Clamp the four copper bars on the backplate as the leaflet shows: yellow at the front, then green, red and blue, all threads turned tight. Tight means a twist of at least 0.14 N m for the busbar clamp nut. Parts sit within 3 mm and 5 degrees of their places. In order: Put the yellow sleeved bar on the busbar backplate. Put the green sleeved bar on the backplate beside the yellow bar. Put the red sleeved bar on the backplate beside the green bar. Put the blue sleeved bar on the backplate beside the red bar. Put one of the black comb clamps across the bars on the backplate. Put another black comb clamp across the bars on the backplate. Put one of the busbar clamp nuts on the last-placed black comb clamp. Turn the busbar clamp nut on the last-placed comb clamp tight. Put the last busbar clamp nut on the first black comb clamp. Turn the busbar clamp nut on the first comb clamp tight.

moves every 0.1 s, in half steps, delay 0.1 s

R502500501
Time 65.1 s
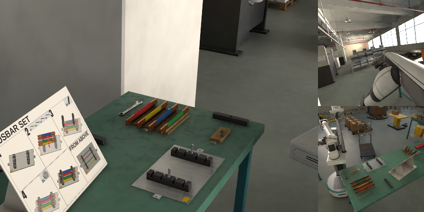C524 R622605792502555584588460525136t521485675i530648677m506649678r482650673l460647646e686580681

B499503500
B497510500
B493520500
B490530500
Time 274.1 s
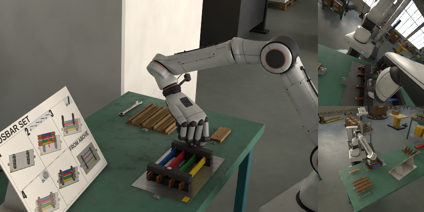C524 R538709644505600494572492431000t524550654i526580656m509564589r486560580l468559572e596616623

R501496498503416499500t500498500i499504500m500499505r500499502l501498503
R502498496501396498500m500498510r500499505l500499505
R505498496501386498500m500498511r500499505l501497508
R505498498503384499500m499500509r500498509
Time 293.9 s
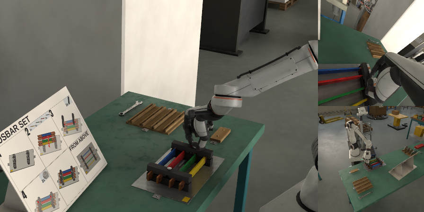C524 R540710646498600505469494595000t524552654i526580657m509562598r486557587l470556579e648599600

R498502495499598497500
R497502496499604497500
R496502498499612497500t501505498i500495498m500500498r500501498l500500499
R496504498497614496500m500500497r500501497l500501498
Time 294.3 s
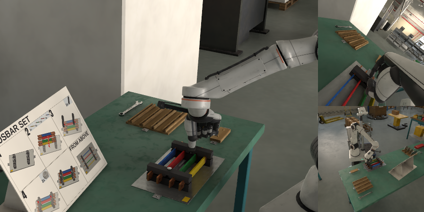C524 R540709645502600506541494591000t524552654i526580657m509563596r486558585l470557577e623602602

R496504500497614496500t502506497i501494497m500500496r500501497l500501497
R495504502496616498500m500501496r500501497
R496504503498614499500t502506498m500501497r500501497l500501498
R495504504498614499500m500501498r500502498l500501498
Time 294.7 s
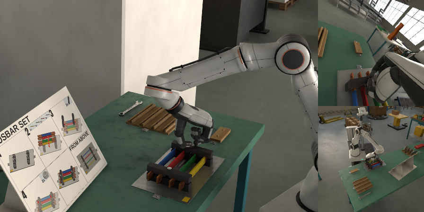C524 R540709643506600502596493526000t524552654i526580657m509563592r486559582l469558574e600611609

R497504505497614501500
R500504504497600501500
R503502504497580501500
R504502505497564501500
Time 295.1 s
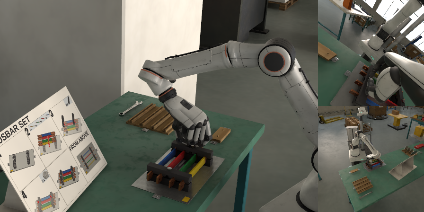C524 R538709643507600497584493447000t524552654i526580657m509564590r486561580l469559572e594617621

R505502503496550503500
R505502503498532504500
hold
R506502501499502502500
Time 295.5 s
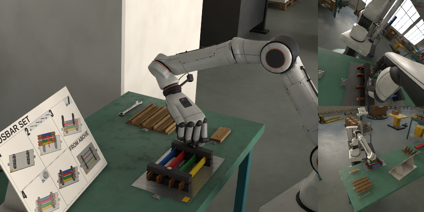C524 R538709643505600494558492419000t524552654i526580657m509564590r486561580l469559572e598616625

hold
Rt501505498m500500499r499501499
R506502501500498500500t501502499i501497499r500500499
R506502501500494500500t500499500i500501500m500500501r500499500
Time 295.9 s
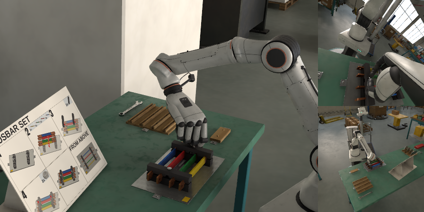C524 R538709643505600494558492419000t524552654i526580657m510564589r486561580l469559572e598615625

R504502500500488500500m500500501r500500501
R504500502500482500500t500498500i499503500
R504496502500466500500t500497500i499503500
R503494499499448502500
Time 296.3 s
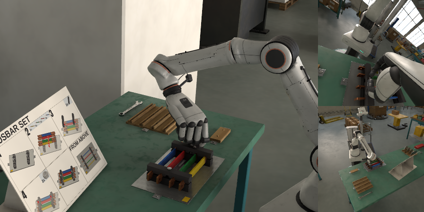C524 R538709644505600494564492424000t524551654i526581657m509564590r486561580l469559572e597616624

R502496496502424501500t501499500i500502500m500499505r500499502l501498504
R504498497503398499500m500498510r500495505
R504498497503388499500m499498511r500496506l501497508
R505498498503384499500m499498506r500496506l500499505
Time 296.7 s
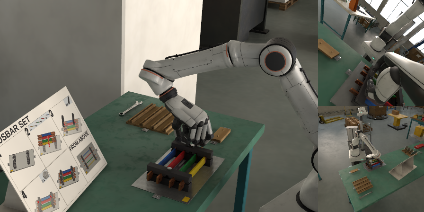C524 R539709644506600497598494481003t524549654i526584657m510562598r486558584l469557576e596614615

R507498499503384499500m500499504r500502506l500500505
R505496498503386499500m500500503r500501505l501500502
R504496500503386499500r500501505l501500502
R506496501504384500500m500501502l501500502
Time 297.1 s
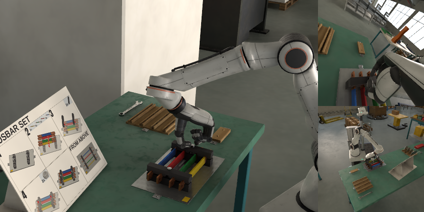C524 R540709644505600502577494563003t525549654i526585657m509561603r486557591l469556582e611605604

R506496501504388502500m500501502l500500502
R506496501501394503500l500499502
R505496503501402503500
R503496504501406503500
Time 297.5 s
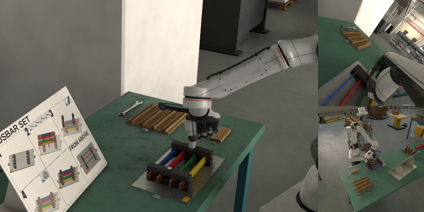C524 R540709645502600505514494599003t525549654i526585657m509562605r486557594l469556584e631600602

R503498504501414503500
R503498504500430504500
R501498503500450504500
R501498503500476504500
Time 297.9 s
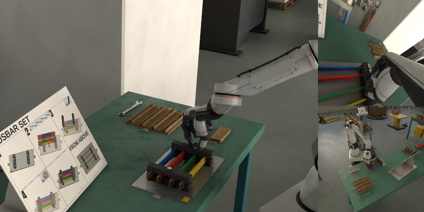C524 R540710646499600505448495585003t525549654i526585657m509562605r486557594l469555585e653600599

R502498501501494503500
R502498501501500503500
hold
hold
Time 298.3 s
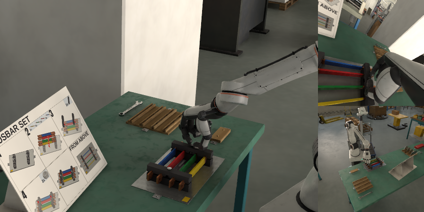C524 R540710646497600505442494582003t525549654i526585657m509562605r486557594l469555585e655600598

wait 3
R500500500
hold
R502500501
hold
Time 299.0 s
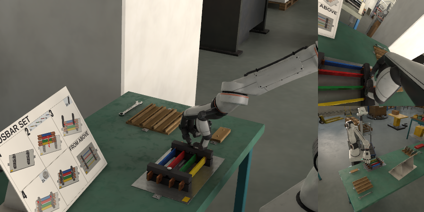C524 R540710646497600505443494582003t525549654i526585657m509562605r486557594l469555585e655600599

hold
R500500500t500505500i500495500
R500502500501498498500
Ri501495500
Rt500498500i501495500
Rt500499500i500499499
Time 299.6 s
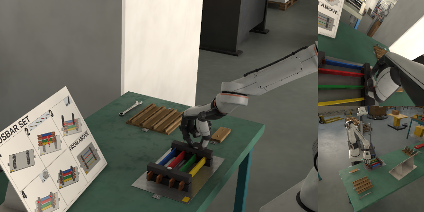C524 R540710646497600505442494581000t524551655i526581657m509562605r486557594l469555585e654600599

Rt500502499i500497498m500500498r500500498l501500499
Rt500504499m500500495r500500496l501501496
Rt501504499r500500496
R502504501t501504499m500500495r500500496l501500496
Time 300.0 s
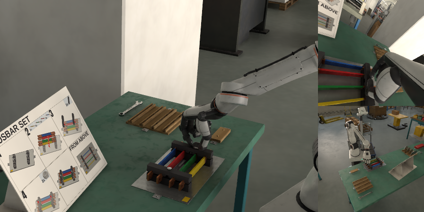C524 R540710646497600505442494581000t524551654i526579656m509562602r486557591l470556582e654600599

R502508501i501497499m500500496r500501496l500500497
R502510501m500500496l500501497
R502514501r499501497
hold
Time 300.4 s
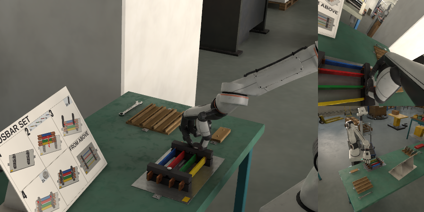C524 R540710646497600505442494581000t524551654i527579656m509562597r486558587l470557578e654600599

hold
R501512503498502499500i500497499r500501500
R502512501498504499500m500500501r500501501l501499501
R502512501501508498500m500500502r500500502l501499502
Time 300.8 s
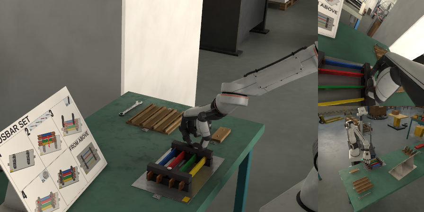C524 R540711646497600504443494582000t524551653i526579656m509562596r486558586l470557578e654600599

R502512501501510498500m500500503r500500502
R502512501501514498500r500500502l500500502
R502512501501522498500
R502512501501534498500
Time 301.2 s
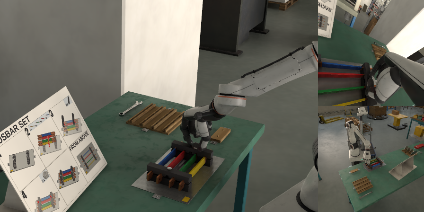C524 R540711646497600505450494587000t524551653i526579656m509562599r486558588l470556580e652600599

R503512499501542498500
R503512499499552497500
R503512499499562497500
R503512499501564498500
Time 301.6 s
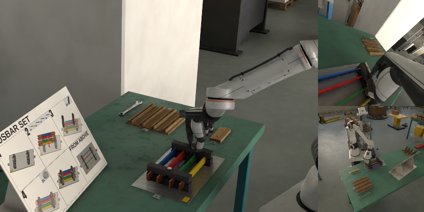C524 R540711646499600506483494598000t524551653i526579656m509562599r486558589l469557580e644599601

R503512499501564498500
R502512501499564497500
R500512500499564497500
R501512498499564497500
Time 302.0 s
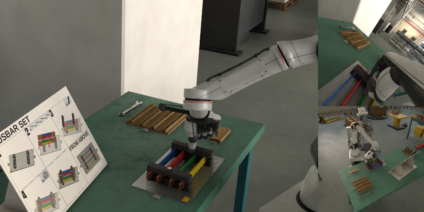C524 R540710645502600506532493595000t524551653i526579656m509562599r486558589l469557580e627601602

R501512498499564497500
R500510500497564496500t501504499i501495499
R500510500497564496500
R500510500499564497500t501506498i501494498r500500499l501500499
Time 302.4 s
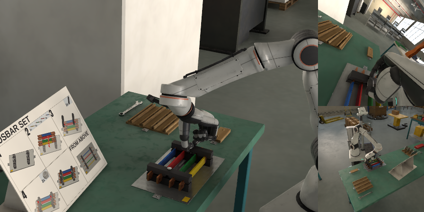C524 R540710644505600505572493569000t524551654i526580656m509562599r486558589l469557580e612605604

R500512500498564499500
R500512500498564499500t502507498i501493497m500500499r500500498
R500510500498564499500
R500510500498564499500t502508498i501491497m500500498l500500499
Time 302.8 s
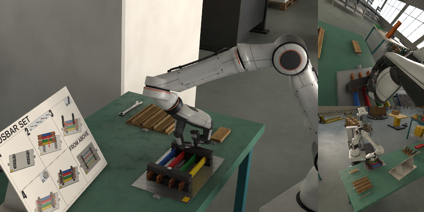C524 R540710644507600502596493526000t523551653i527580656m509562599r486558587l470557579e600611609

R500510500498564499500
R500510500498564499500t502509497i501490496m500500498r500501499l500501499
R500512500498564499500
R500512500498564499500t503510496i502489495r500501498l501500499
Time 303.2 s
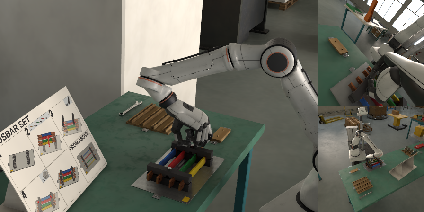C524 R539710643507600499597493479000t522551654i526580656m509562597r486559586l469557578e594615615

R500512500497564501500
R499510502497564501500t504512496i502488495m500500499l501500499
R501510503497562501500
R503510504497552501500t504513495i502487494m500501498r499500499l500501499
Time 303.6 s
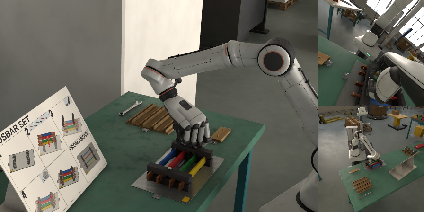C524 R538710643507600496576492436000t522551653i526579656m509562596r486559585l470557577e594617622

R504510505499540502500
R504510505499524502500t505514495r500501498l500500499
Rt506514494i503487493m500500499l501500499
hold
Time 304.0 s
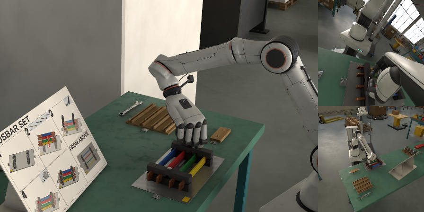C524 R538710643505600495558493419000t521552653i526579656m509563594r486560583l469558576e598616625

Rt506515494i503485493m500500499l501500499
R506510505498502499500
R506510505498510499500t505516493i501484492m500500498r499500498l500501499
R506510505500520500500t505517492i500484491l500501499
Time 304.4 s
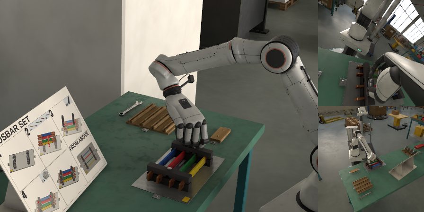C524 R537710643505600494556492418000t522552654i530579656m509563593r486560583l470558575e598616625

R506510505500526500500
R508510506500526500500t506518491i498483490r500501499l500500499
R508510506500516500500
Rt509519491i495483490m500501499r500501499
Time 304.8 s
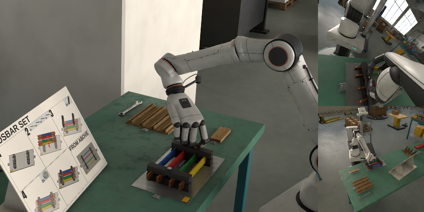C524 R537710643504600494540493409000t519553653i532578656m510563591r486560581l469559574e601614626

hold
Rt510520490i500481488m500501498r500501499l501501499
Rt508515493i502485492m500500499l500500499
Rt502505498i502494498m500499500r500500499
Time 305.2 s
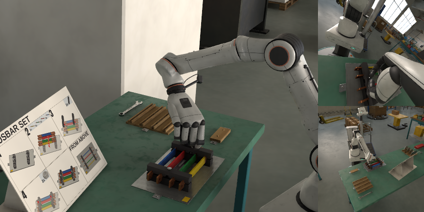C524 R537710643504600494540493409000t520552653i526579656m510564590r486561580l469559573e601614626

Rt499500500i501500501m500500501r500499500l500499501
Rt499499500i501502501m500500501
Rt499498500r500500501
Rt500497500i501503500
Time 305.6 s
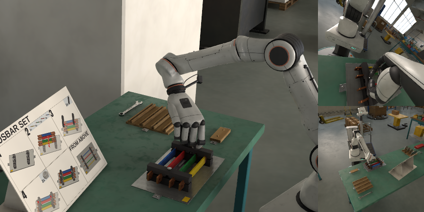C524 R537710643504600494540493409000t519552653i528580656m509564591r486560581l468558574e601614626

Rt501492501i500508501m500499502r500499502l501500502
Rt503485503i498516501m500499507r500499502
Rt504479504i497523502m499498510r500495505l502496505
Rt503473510i495528507m499499510r500498508l501497505
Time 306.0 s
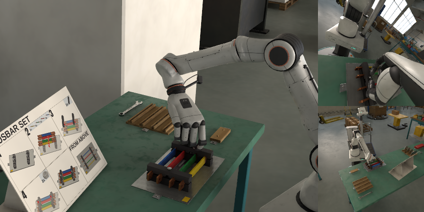C524 R538711643504600494540493409009t521545652i527590655m509562595r486559583l469558575e601614626

Rt500467519i492531516m500500507l501498505
Rt501464524i496514518r500501505
Rt500468521i499499512m500500502r500500503l501500503
Rt503468514i502490505r500500503
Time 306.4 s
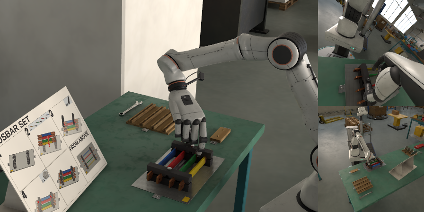C524 R538706643502600496539495408031t524538669i521619675m509562604r486557591l470555582e603612625

Rt503465508i501493501l500500502
Rt502463504m500500501l500501502
Rt497461502
Rt498458502
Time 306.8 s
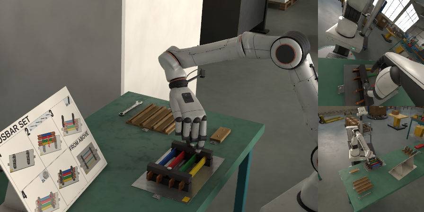C524 R538705642501600497539497408026t525539672i522612676m509562605r486557593l470556584e604612624

Rt500455502
Rt501453502
R503546511
R503532513491496495500t500455503
